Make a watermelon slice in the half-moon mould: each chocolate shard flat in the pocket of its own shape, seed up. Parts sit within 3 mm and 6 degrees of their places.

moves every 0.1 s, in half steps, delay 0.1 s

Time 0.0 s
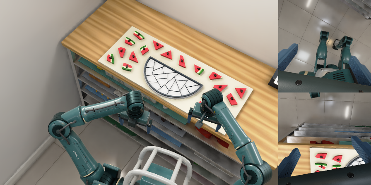C556 R564812416501600500406501535110e595772350 L492816418500600501594500465110e421782402

hold
R500496500 L500496500
R500486500e500486500 L500486500e500486500
R500474500e500472500 L500474500e500472500
R500460500e500460500 L500462500e500460500
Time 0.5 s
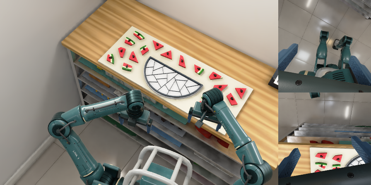C556 R564810416501600500406501535110e595772350 L492814418500600501594500465110e422781402

R500452500e499458501 L500452500e501456499
R500448500e499456501 L500446500e503454500
R500450500e499456501 L500448500e503454500
R500454500e500456500 L500454500e500456500
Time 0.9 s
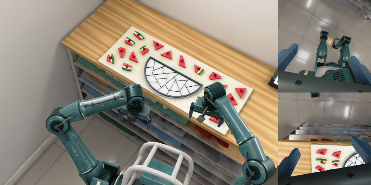C556 R564800416501600500406501535110e595763350 L492804418500600501594500465110e422772402

R500456500e500456500 L500458500e500458500
R500458500e500456500 L500458500e500458500
R500456500e500456500 L500458500e500456500
R500458500e500456500 L500458500e500456500
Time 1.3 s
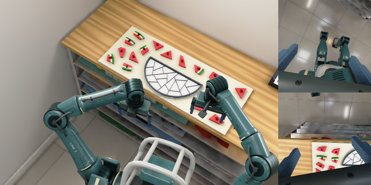C556 R564791416501600500406501535110e595754350 L493795418500600501594500465110e422763402

R500460500e500456500 L500460500e500458500
R500458500e500458500 L500458500e500458500
R500458500e500458500 L500458500e500458500
R500458500e500458500 L500458500e500458500
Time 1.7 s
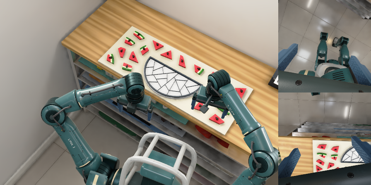C556 R564782416501600500406501535110e595745350 L492786418500600501594500465110e422754402

R500460500e500458500 L500460500e500458500
R500466500e503458500 L500466500e499460501
R500478500e504466499 L500478500e496468501
hold
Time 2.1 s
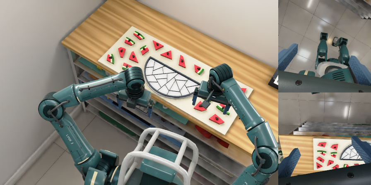C556 R564774416501600500406501535110e595736350 L493778418500600501594500465110e422745402

hold
hold
hold
hold
B501501499
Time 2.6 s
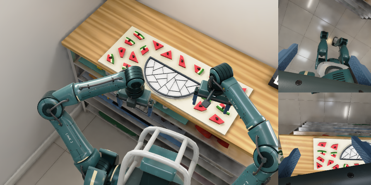C556 R564774416501600500406501535110e596734350 L493778418500600501594500465110e421743402

B505505498
B509509495
B514513493
B518518490
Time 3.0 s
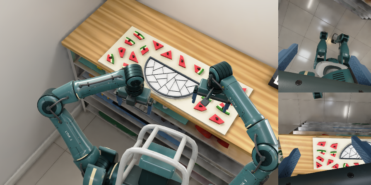C556 R563774419501600500407501536110e595734351 L492778421500600501593500464110e421743405

B522522488
B526525486
B529528485
B532531483
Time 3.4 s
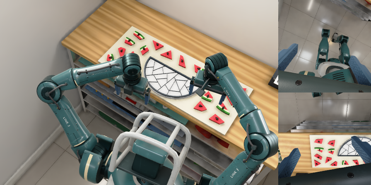C556 R561773429501600500408501539110e590734360 L490778434500600501592500461110e419743419

B534533482
B537535481
B538537480
B540538479
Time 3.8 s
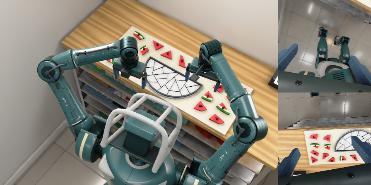C556 R558774444501600500410501544110e584734373 L487778453500600501590500456110e416743441

B541539478
B541540478
B540539478
B539538479
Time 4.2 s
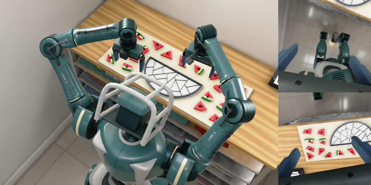C556 R556774463501600500413501550110e578734390 L486778476500600501587500451110e414743468

B538536480
B537535481
B534532482
B531530483
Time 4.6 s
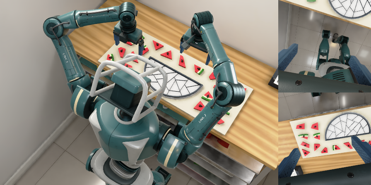C556 R555774480501600500416501555110e572734406 L486778497500600501584500446110e413743494

R500500497 B528528485
B524524487
B521520489
B517516491
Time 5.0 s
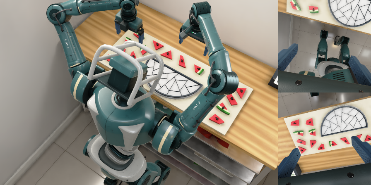C556 R555774492501600500419501558110e569734418 L487778512500600501582500442110e414743513

B512512493
B508508496
hold
hold
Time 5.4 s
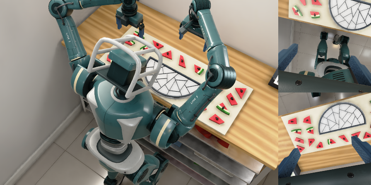C556 R555774497501600500420501559110e568734424 L487778518500600501581500441110e415743522

hold
hold
hold
hold
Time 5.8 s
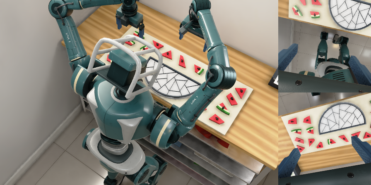C556 R556774497501600500420501559110e568734424 L488778518500600501581500441110e415743522

hold
hold
L500500500500500500460
L500500500500500500460
L500500500500500500460
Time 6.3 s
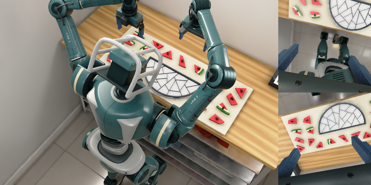C556 R556774497501600500420501559110e568734424 L488778518500600501581500441103e415743522

L500500500500500500460
L500500500500500500460
L500500500500500500460
L500500500500500500460
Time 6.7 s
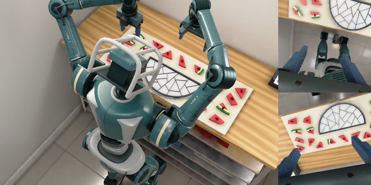C556 R556774497501600500420501559110e568734424 L488778518500600501581500441067e415743522

L500500500500500500467
hold
hold
hold
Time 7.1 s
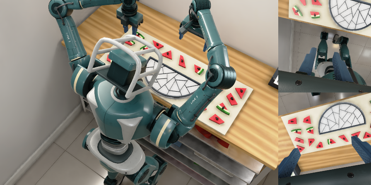C556 R556774497501600500420501559110e568734424 L488778518500600501581500441031e415743522

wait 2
L500502500e501506507
L498522507500498500500e498520521
L495560518500494500500e489534532
L491600531500488500500e478544535
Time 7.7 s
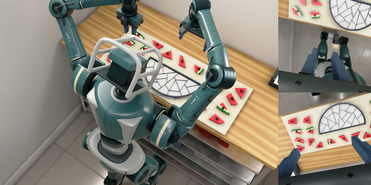C556 R556774497501600500420501559110e568734424 L487779518500600501581500441030e415745524

L486632541500484500500e474554536
L486648546499484499500e474560536
L488656548497484500500e479564536
L488662548499482499500e486564535
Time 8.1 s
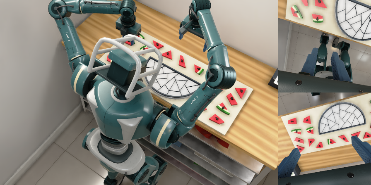C556 R556774497501600500420501559110e568734424 L485805527500600501586500449030e410756532

L486670546500482500500e492566535
L486674546500484500500e501576538
L489672544500484500500e506582538
L491646537501486499500
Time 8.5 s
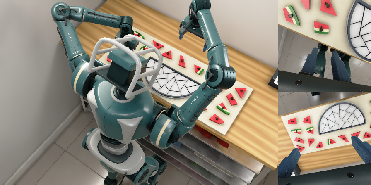C556 R556774497501600500420501559110e568734424 L482840536500600500592500460030e409770539

L492598524501492499500e504552518
L498546513501496499500e498534510
L500516506
hold
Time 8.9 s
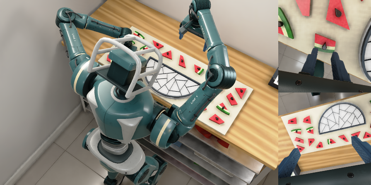C556 R556774497501600500420501559110e568734424 L481862542500600500594500466030e410781544

hold
hold
L499514499e497516503
L497530497500502500500e497530506
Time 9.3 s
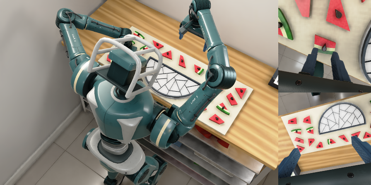C556 R556774497501600500420501559110e568734424 L481863542500600500594500466030e410782544

L496534498e497532506
L499526499e501522504
L500518500e500516503
L501510501e499514501
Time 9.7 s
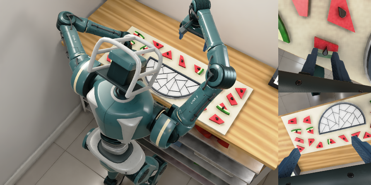C556 R556774497501600500420501559110e568734424 L480869541500600500594500466030e409788545

hold
L500502500
L500500500
hold
R500500500500500500460 L500500500500500500479
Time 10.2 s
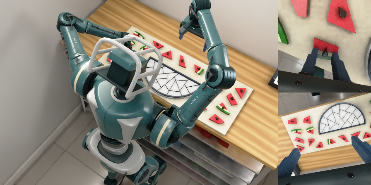C556 R556774497501600500420501559110e568734424 L480870542500600500594500466030e409789545

R500500500500500500460
R500500500500500500460
R500500500500500500460
R500500500500500500460
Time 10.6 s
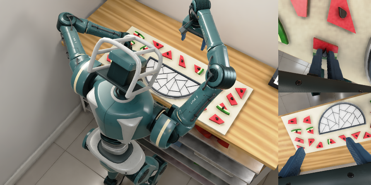C556 R556774497501600500420501559083e568734424 L480870542500600500594500466012e409789545

R500500500500500500460
R500500500500500500460 L500500500500500500497
hold
hold
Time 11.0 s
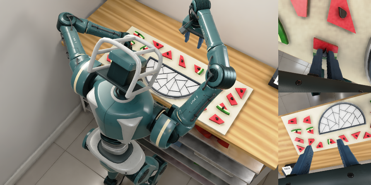C556 R556774497501600500420501559047e568734424 L480870542500600500594500466011e409789545

hold
hold
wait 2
L500498500
L500492500
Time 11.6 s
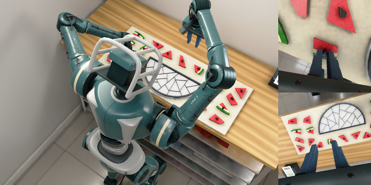C556 R556774497501600500420501559030e568734424 L480870542500600500594500466011e409789545

L500472500
L500452500
R501502499 L500446500500502500500
R506512500500502500500 L504452499500506500500
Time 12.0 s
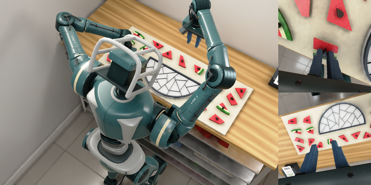C556 R556774497501600500420501559030e568734424 L480864542500600500594500466011e408788544

R527546505500508500500e530518499 L516464496500518500500
R551584507500514500500e552534500 L530476494500534500500
R572614509500518500500e561544500 L544490491500548500500
R580630509500522500500e568558502 L550496488500556500500
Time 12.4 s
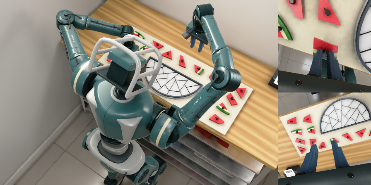C556 R563786498501600500424501565030e573738424 L484857541500600500587500450011e410785545

R582634510501524501500e566562506 L550500488500560500500
R585636510501524501500e568574507 L550500488500560500500
R585638510500524500500e566584511 L551500490500560500500
R583644509500524500500e559588513 L551500490500558497500
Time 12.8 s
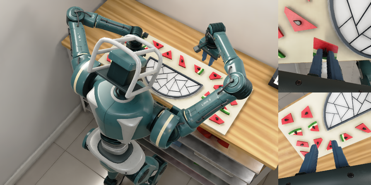C556 R580814500500600500436500577030e587751425 L495857538500600500558500418011e421783548

R585650510501524499500e552594514 L550504488500558497500
R586660509501524499500e542596518 L551508487501560499500
R580658509500522500500e529590522 L550516488500556500500
R571644507500520500500e524592522 L544522491500550500500
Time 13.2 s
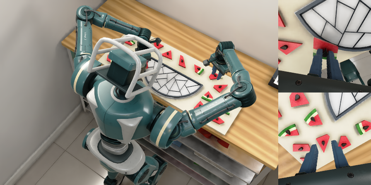C556 R598846502500600500450500587030e598770429 L506858536500600500519500402011e433783549

R548602507501514499500e515570516 L528520495499534499500
R527556505 L516512496500518497500
R510518504501502499500 L504504499501508499500
hold
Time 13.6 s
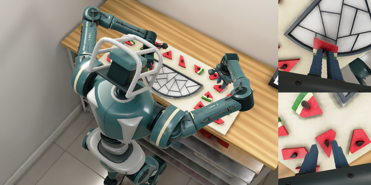C556 R606864504499600500457500590030e601784432 L511861535500600500497500400011e440785550

L500500500500500500500
hold
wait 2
R498510504 L500510500501500504500
R497520506 L500518500501502507500
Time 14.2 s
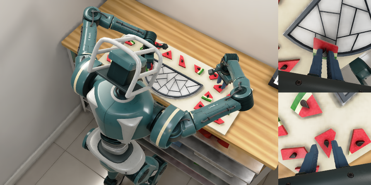C556 R606864504500600500457500591030e601785433 L511861535500600500497500400011e440785550

R497526506 L501526499
R499524501 L501526499501500501500
R500518500 L500520500
R500512500 L500512500
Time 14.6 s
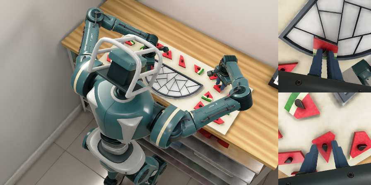C556 R606869505500600500457500591030e601787434 L511867534497600501496501400011e443787550

L500506500
hold
hold
hold
R500500500500500500478 L500500500500500500509
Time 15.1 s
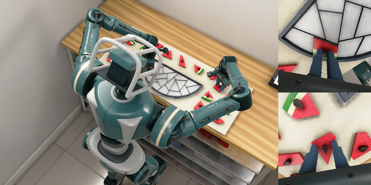C556 R606870505500600500457500591030e601788435 L511868534497600501496501400011e444788550

hold
hold
hold
hold
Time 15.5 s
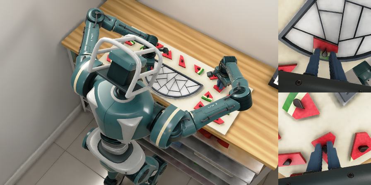C556 R606870505500600500457500591011e601788435 L511868535497600501496501400020e444788550

hold
R500498500 L500498500
R500496500 L500496500
R500484500 L500488500
R500466500 L500474500e497482497
R493452504500502500500 L498466504500504500500e492478497
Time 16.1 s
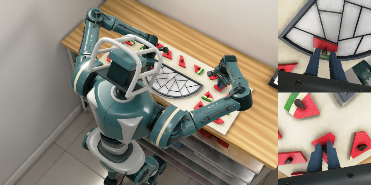C556 R606868505500600500457500591011e601787434 L511866534497600501496501400020e443787550

R477452511500506500500 L493464510500510500500e486480497
R447462523500514500500 L483472519499522499510
R411472540500524500500 L472480532499538499500
R383484551500530500500e465474559 L465488542499550499500
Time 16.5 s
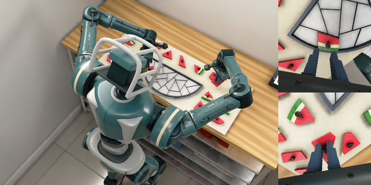C556 R599859508500600500464500593011e600782435 L509859537498600501485500401029e440784550

R376492555500532500500 L461496546499552499500
R374498554500534500500 L461500546499554499500
R373500555499534501500 L461500546499554499500
R371502556499534501500 L461502546499554499500e456504495
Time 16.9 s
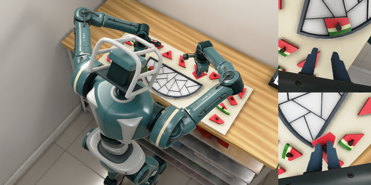C556 R573858519500600500487500599011e592778448 L501858547498600500449500414030e430786550

R374504557501534501500 L461506546500554497500
R379508552501532501500e426498568 L464514543500554497500
R386516548500530500500 L467524540500550497500
R413516539500524500500 L474526533500538500500
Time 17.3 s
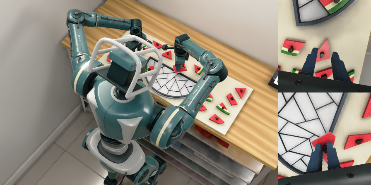C556 R547859530500600500511501599011e577778464 L493860556500600500421500439030e421787548

R446514524501514501500 L484520521500524500500
R476506512503506500500 L494510508500512500500
hold
hold
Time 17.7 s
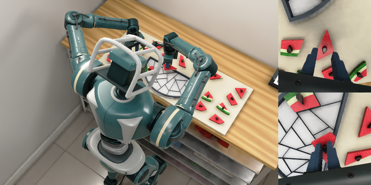C556 R536862534500600500520500598011e568780471 L490864560500600499412500452030e418790548

hold
L500500500
R500502500 L500502500
R497510500 L500512500
R497518500499502501500 L497524500
R497524500 L497528500
